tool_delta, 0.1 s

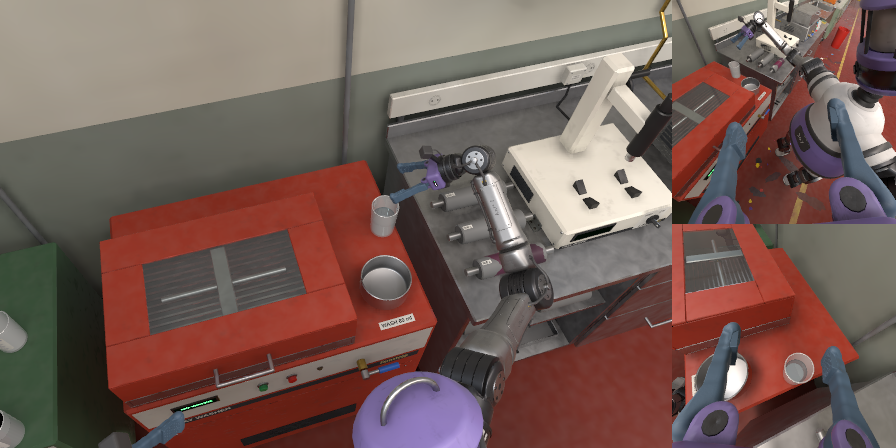R 178 1024 822, -81 57 12, 24 14 96, 100. L -167 722 137, 70 47 54, 71 -40 -58, 100. Camera 1314, 1 83 56, 100 -2 0

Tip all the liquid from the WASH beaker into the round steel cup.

R436531490490496497500 L499500500
